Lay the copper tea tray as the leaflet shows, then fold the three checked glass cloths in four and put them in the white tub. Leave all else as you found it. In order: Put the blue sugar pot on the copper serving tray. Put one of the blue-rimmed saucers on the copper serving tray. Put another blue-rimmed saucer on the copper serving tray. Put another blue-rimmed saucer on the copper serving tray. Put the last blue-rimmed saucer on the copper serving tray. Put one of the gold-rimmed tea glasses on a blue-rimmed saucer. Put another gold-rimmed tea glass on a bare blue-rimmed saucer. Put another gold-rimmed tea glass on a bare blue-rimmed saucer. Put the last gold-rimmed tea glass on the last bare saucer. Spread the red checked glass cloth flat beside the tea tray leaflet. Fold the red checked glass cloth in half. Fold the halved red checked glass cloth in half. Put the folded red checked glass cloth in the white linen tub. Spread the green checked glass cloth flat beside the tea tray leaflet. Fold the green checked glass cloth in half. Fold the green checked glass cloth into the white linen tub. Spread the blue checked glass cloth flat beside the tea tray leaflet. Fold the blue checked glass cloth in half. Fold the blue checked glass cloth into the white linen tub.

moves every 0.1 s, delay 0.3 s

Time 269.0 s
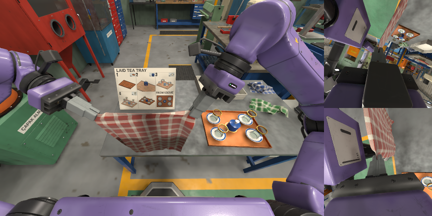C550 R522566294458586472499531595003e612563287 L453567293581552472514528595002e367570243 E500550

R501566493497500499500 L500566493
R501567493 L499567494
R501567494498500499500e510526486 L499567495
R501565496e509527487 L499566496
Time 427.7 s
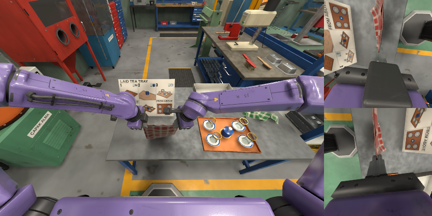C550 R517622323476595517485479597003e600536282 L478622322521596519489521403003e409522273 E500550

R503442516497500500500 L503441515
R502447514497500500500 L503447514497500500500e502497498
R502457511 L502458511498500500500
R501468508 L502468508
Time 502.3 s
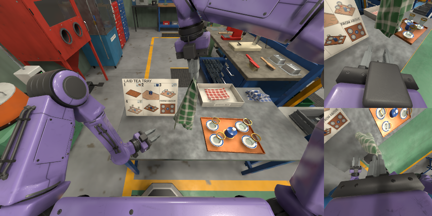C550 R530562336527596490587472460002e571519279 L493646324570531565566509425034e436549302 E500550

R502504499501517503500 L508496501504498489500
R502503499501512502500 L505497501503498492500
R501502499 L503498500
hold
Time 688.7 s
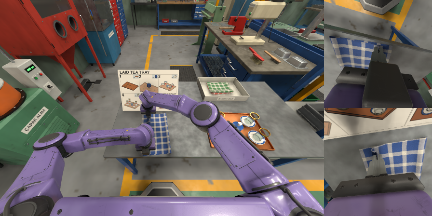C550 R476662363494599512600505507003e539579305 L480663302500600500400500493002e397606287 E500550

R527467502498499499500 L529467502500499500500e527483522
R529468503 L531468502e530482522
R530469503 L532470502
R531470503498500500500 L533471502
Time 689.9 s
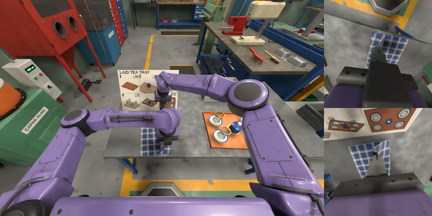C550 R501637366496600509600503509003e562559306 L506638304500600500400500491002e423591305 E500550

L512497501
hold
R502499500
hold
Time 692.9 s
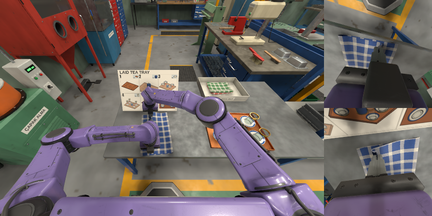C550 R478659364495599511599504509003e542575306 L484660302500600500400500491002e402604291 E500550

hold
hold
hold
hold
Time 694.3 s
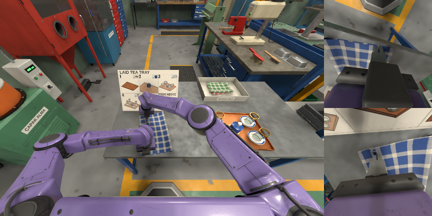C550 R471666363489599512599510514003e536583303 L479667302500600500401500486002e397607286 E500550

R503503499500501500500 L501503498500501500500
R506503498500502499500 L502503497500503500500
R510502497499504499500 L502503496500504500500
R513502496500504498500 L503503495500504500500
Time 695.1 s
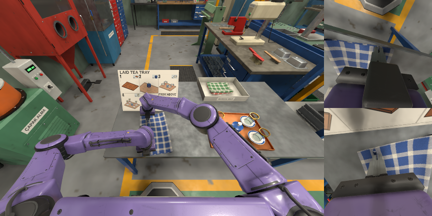C550 R473667362489599513599510511003e538582304 L479667301500600500401500489002e397608286 E500550

R514503496499505498500 L503503495499505500500
R514503496499505498500 L503503495500505500500
R514503496500504498500 L503503495500505500500
R513503497500504498500 L503503495500504500500
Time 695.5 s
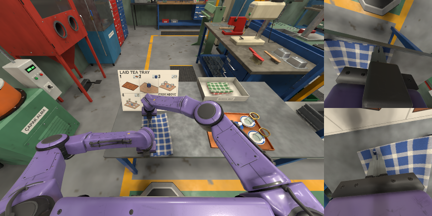C550 R477667361491599513600508506003e541580306 L480667300500600500400500494002e397608286 E500550

R510503498 L502503496499504500500
R507503498499502499500
L501503498
hold
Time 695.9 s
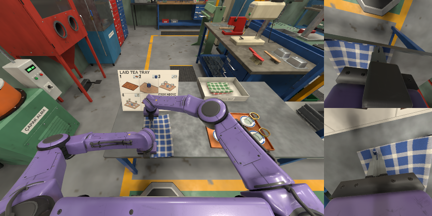C550 R480667360493599513600506501003e544578307 L481667299500600500400500498002e398608287 E500550

hold
L500503499500500500500
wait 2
R502502500
R503502500
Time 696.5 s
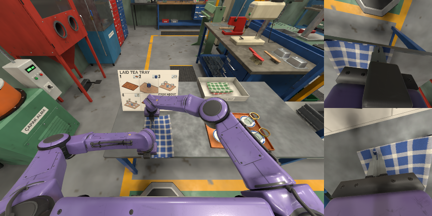C550 R481667360494599512600506500003e546577307 L481667298500600500400500500002e398608287 E500550

R504502500
R505502501
R504501501 L500501499
R503500501500500500507 L499500499500500500510
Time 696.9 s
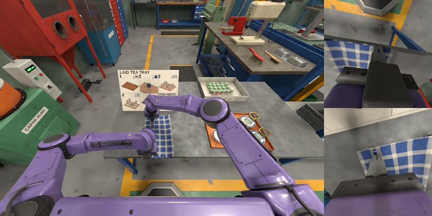C550 R482667359494599512600506500003e546577307 L481667298500600500400500500002e398608287 E500550

R499498501 L497498499500500500508
R496496501500500500517 L496496500500500500515
R494495500 L495496500e495500496
R493496500500500501504 L495496501500500500505
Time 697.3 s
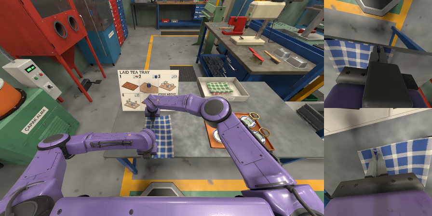C550 R483667359494599512600506500005e547577307 L481667298500600500400500500008e398608287 E500550

R493497500 L494498500
R492499500501501502500 L493499500
R487499500501500503500 L489500500
R483499500501500504500 L485500500
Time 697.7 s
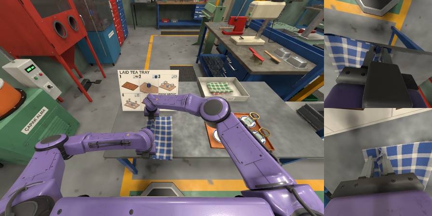C550 R481666359494599512600506500026e546577307 L480666298500600500400500500026e397608286 E500550

R478499500501500505500 L480500500
R476499500501500505500 L478500500
R475499500502500506500 L477500500
R476499500502500506503 L477500500e481494483
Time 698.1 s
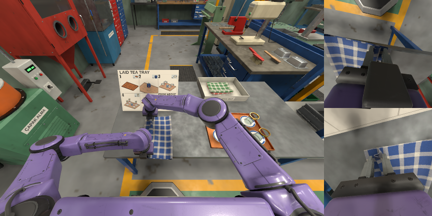C550 R477665359491599513600509500026e544577306 L476666298500600500400500500026e394607284 E500550

R476498500502501506500 L477499500e481494482
R477496500502501506504 L477498500500500500506e482494482
R480492499501500505500 L479492501
R485487498501500505500 L482487502
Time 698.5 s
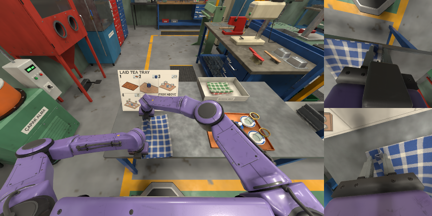C550 R470665359485598514599515500029e541580305 L470666298500600500400500500026e389605280 E500550

R490484497500500504500 L486484503
R494484497500500504500 L491484502
R497488498 L495489502
hold
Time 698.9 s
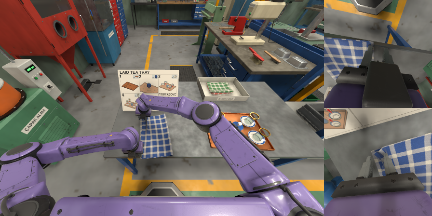C550 R464663359480597516598520500033e539580305 L464664298501600500400501500032e384602275 E500550

hold
L499499500
hold
hold
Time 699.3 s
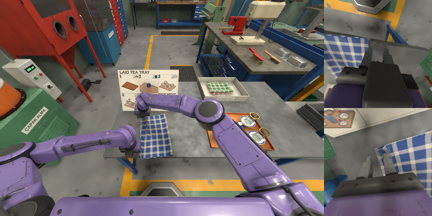C550 R463659359478596516597523500033e541578305 L462660298500600500400500500032e381599274 E500550

L500499500
R500495500e499493500 L500495500e500497500
R500488500e499485500 L500488500e500490500
R500477500e500477500 L500478500e500481500
R500470499e501471500 L500470500e500473501
R500469499e501470500 L501469500e500471501
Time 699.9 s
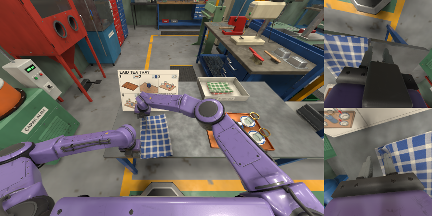C550 R463659359477596515597523500033e541578305 L461660298500600500400500500032e381599274 E500550

R501470499e501470500 L501470500e500471501
R501472500e501472500 L500472500e500472500
R500472500e501472500 L500472500e500472500
R500472500e500473500 L500473500e500472499
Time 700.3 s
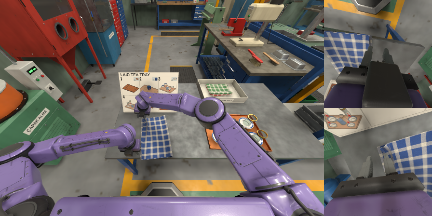C550 R463657358477596516597523500033e541576305 L461658299500600501400500500032e381598274 E500550

R500477500e498474500 L500477499e501474499
R500485500e498482500 L500485499e502482499
hold
R500497500 L500497500
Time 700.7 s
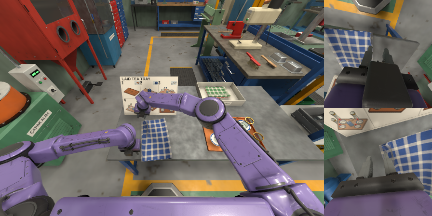C550 R463657358477596515597523500033e541576305 L462658298500600500400500500032e381598274 E500550

hold
hold
hold
R504499497501499499503 L501500502501499499503
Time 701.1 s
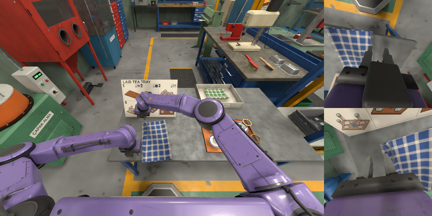C550 R463659359477596515597523500033e540577305 L461660298500600500400500500032e381600274 E500550

R510500493501497498506 L501501504502496499504
R519501488501495496500 L501502508504492498500
R528502482501492495503 L502502511506488497500
R537502475502489493500 L503503515508484495500
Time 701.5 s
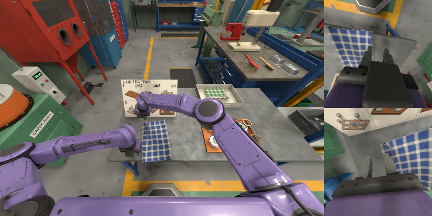C550 R464659358478596516597522500039e541577305 L462660299501600501400501500037e381599274 E500550

R544502470502487492503 L504504517510481494505
R549503467502486490500 L504504519511479493500
R551503466502485490504 L503505520512478493500
R552504465502485490500 L503504521512478493500e498506493
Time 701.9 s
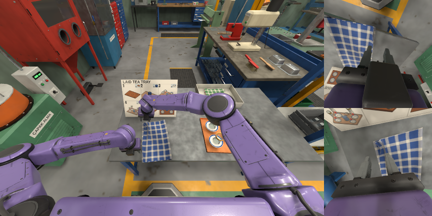C550 R470659354481597516598518507042e547572307 L462661301503600506401503490036e381600273 E500550

R550503465503485490503 L503505520511479493503e499508493
R546504465504484490500 L503504517511480493500
R541504466505483490503 L504504514511481492500
R534506467507481491500 L504504509511483492500
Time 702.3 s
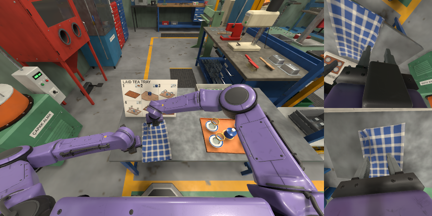C550 R485660345488598516597509522049e558564307 L463663307507598518406512469041e380600271 E500550

R527506468509480492504 L505505505510484491500
R522507469511479493500 L506505502510486491500
R519507469512479494503 L506505500509486490504
R517508469513478494500 L507504499509487490500
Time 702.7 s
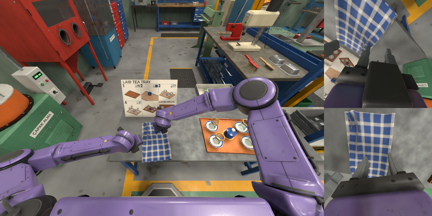C550 R499662334494598521591496540059e565557306 L464664312510594532416525452044e380603269 E500550

R517508469513478495504 L507504498509487490500
R516508469513478494500 L506504498510488490500
R516507469512479494503 L506504498510488490500
R515507469513478494500e484493497 L506504498510488490500e500512487
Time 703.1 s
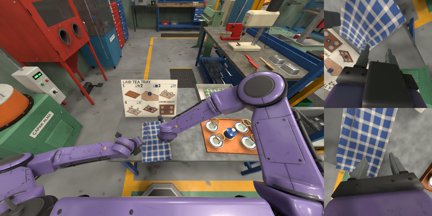C550 R505664325495594532580484558066e565551304 L466666312513590543427538443048e379604266 E500550

R515507469513478495503e482496498 L506504498509487490504
R515507469513478495500 L506505498509487490500
R513507470513479494503 L506505497509488490500
R511507473513479493500 L505506495509489490500
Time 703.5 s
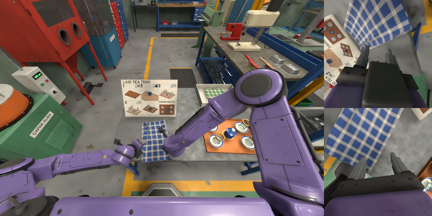C550 R509666315492590543564471572072e562548303 L468667312516583553439551439048e379607263 E500550

R508507477513481493504 L506505492508490490503e502508494
R504505483511484493500 L512504489506493490500e505495516
R501504489509488494500e475509499 L511503489505495492500e509477541
R500503494507492495500e482509500 L503504492504496495500e512460557
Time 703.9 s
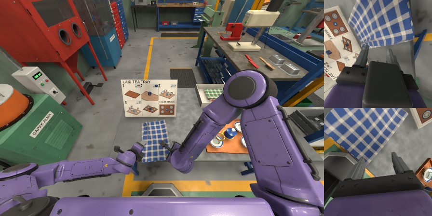C550 R514668307486584553545458579079e554548302 L469668311517576563453562437053e379611260 E500550

R500503496506493496500e488510501 L498505494503497497500e515455559
R500503497505494496500e489509500 L495505495502497498500e519457553
R500503496506493495503e487510500 L495505493502497498500e525461550
R499505494509491493500e481515500 L496506489503496496500e535465551
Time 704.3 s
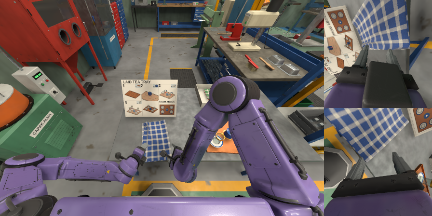C550 R514670303484579559531448579079e546551302 L473670308519571568462569439053e382608268 E500550

R498506492512487491504e475521498 L497508486505495495503e544474548
R497507491514485489500e470526497 L499510483506494493500e545486542
R497507492514485489500e476527498 L500509483506494493500e540498530
Re499528506 L501506487e528504518
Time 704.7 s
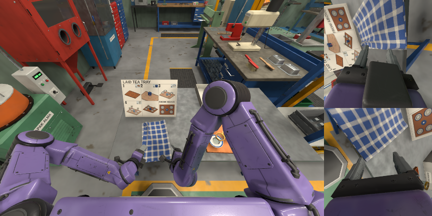C550 R514671302484576563522441577085e542554302 L472671306519568571466572440053e388595283 E500550

R499503496506494495500e526529514 Le515503509
R500501498e547530519 L500501497501499498500
Re560534519 L501501499
Re563535515
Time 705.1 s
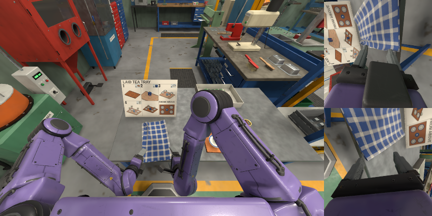C550 R513673300482569570505430571085e535562302 L471674301520563576474578442056e400593294 E500550

Re565538509 Le501501500
Re564541503
R500500500500500500503e563541498
R500502499504497498500e540535496 L500502496501498499500e506506502
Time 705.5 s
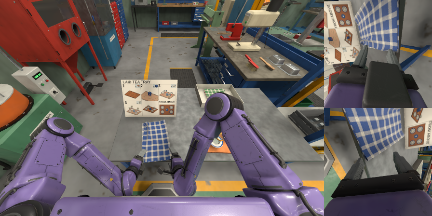C550 R513673299482568571503429570085e550571307 L471674300520562576476578443056e401593295 E500550

R500504496508492495500 L501505490503496496500e512514503
R499509494513489492500 L502509485505495494500e519522504
R497515492515487491500 L502513483507495492500e522528503
R496521494515489493500 L502517485507496493500e523529501
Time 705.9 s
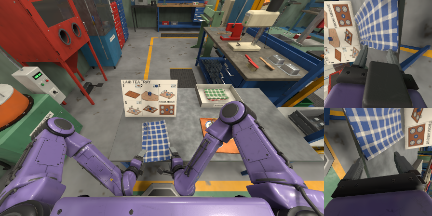C550 R513673299482568571502428569088e568583308 L471674300520561576476579443056e401593295 E500550

R497525495514492495500 L502520487507497494500e522528500
R498525497512495498500 L502519491506498496500e518524498
R499522498509497500500 L502516494505499497500e515519498
R499515499506499501500 L500511497
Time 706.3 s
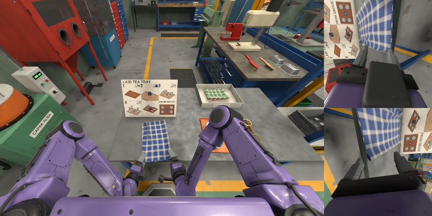C550 R513678297478559578488419557088e560588308 L472678296520555581485584447056e407600296 E500550

R499509499 L500507498
hold
hold
hold
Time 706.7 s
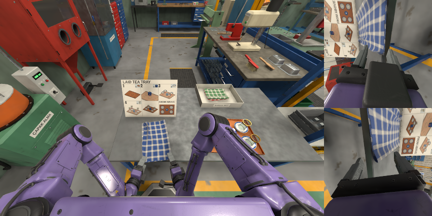C550 R512684297475551583486414549088e550595305 L472683294521550584488587451056e412607296 E500550

L500500500
hold
R500503501 L500502501
R500507501 L500506502e507500503
R500514501 L500511503e514500505
R500520502 L500516504e521500508
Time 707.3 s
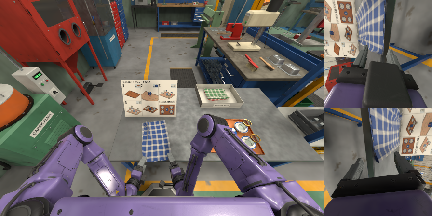C550 R512685297475550583486414548088e549597304 L473683294521550584488587452056e413607296 E500550

R500522503 L500518505e523501507
R501522503 L500518505e522502506
R501520504 L500517505e520502505
R501519504 L500516505e519502504
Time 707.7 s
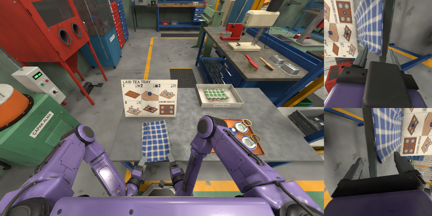C550 R512688297475550583486413548088e549599304 L473686294521550584488587452056e416607297 E500550

R500516504 L500514504e517501504
R500512503 L500511503e516501503
R500507501 Le514499503
R500504498 L500504500
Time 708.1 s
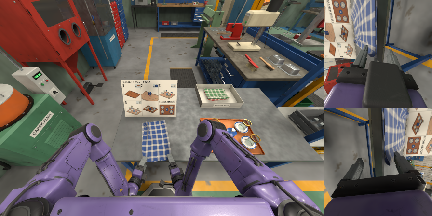C550 R512694298475550583486413548088e550604302 L472691296521550584488587452056e422608299 E500550

R500502495 L500501498e511498503
R500501492 L500501497e511499502
R500501490 L500501495e511500502
R500501489 L500501495e511500502
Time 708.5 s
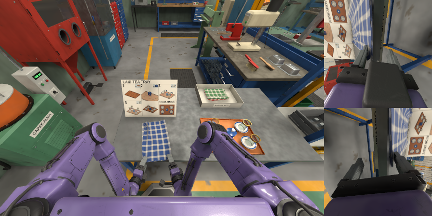C550 R512697299475550583486413548088e551606301 L472694297521550584488587452056e426608299 E500550

R500501489 L500501494e510501501
R500501489 L500501494e510500501
R500501489 L500501494e510500501
R500501489 L499501494e510500501
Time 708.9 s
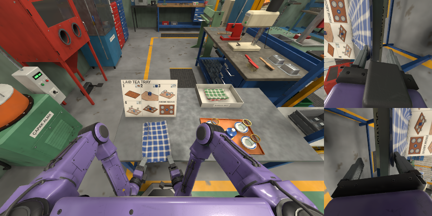C550 R512697297475550583487413548088e549607301 L472694296521549584488587452057e429608300 E500550

R500501489 L500501495e511500501
R500501491 L500501495e511500501
Le509499501
R500501496
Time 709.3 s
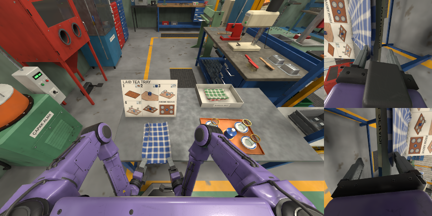C550 R512697294475550583487413548088e548608300 L473694294521549584488587452057e432608300 E500550

hold
hold
hold
hold
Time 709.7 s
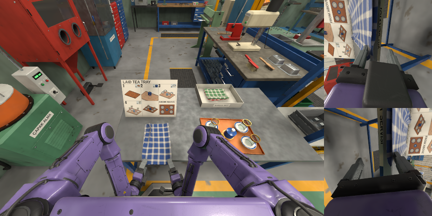C550 R512697292475550583487413548088e546609299 L473694293521549584488587452057e435608301 E500550

R499496502 L500497501
R498490504 L500493502
R497482507 L501488504
R496476509 L502485505
R497475509 L502484504
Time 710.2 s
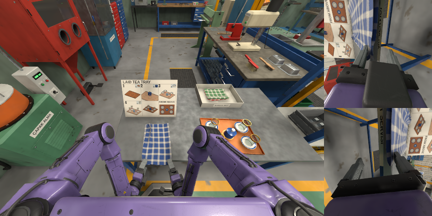C550 R512697291475550583486413548088e546609299 L473694293521549584488587452057e435608301 E500550

R497477508 L502486504
R498484506 L501490503
L501494502
hold
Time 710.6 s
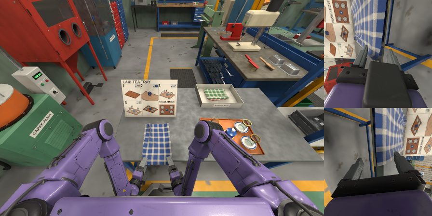C550 R511691293475550583486414548088e547603302 L473690294521550584488587451056e434605302 E500550

hold
hold
hold
R500500500500499500460 L500500500500500500460
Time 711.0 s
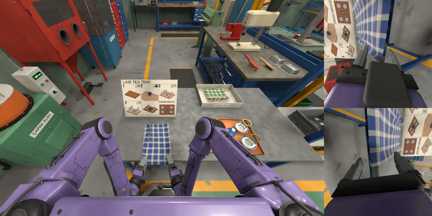C550 R511687295475550583486414548088e548600303 L473687295521550584488587451056e434602303 E500550

R500500500500499500460 L500500500500500500460
R500500500500500500460 L500500500500500500460
R500500500500500500460 L500500500500500500492
R500500500500500500467 L499502499500500500495
L500501500
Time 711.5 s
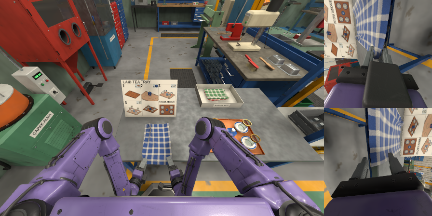C550 R511687295475550583486414548048e548600303 L473687295521550584488587451016e434602303 E500550

hold
L500502500499500501500
hold
hold
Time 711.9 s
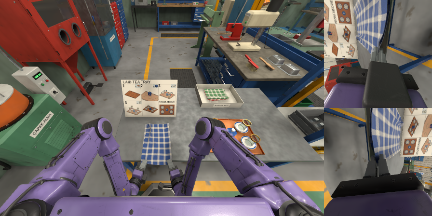C550 R511687295475550583486414548011e548600303 L473687295521549585489587452003e433603303 E500550

hold
R500498501 L500500500498500501500
R500496501498500500500 L500497500497500501500
R500493502496500500500 L500494501495500501500
R500490503495500501500 L500491503494500501500
R500489503494500501500 L500489503494500502500
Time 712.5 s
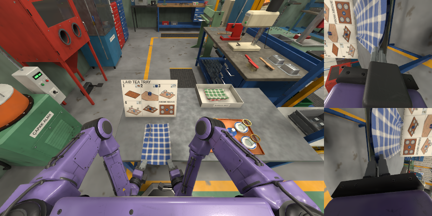C550 R511687295475550583486414548011e548600303 L473687295521550584488587452003e434603303 E500550

R500487503494500501500 L500487504494500502500
R500487503493500501500 L500487503493500502500
R500487503494500501500 L500487503493500502500
R500489503494500501500 L500489502494500502500
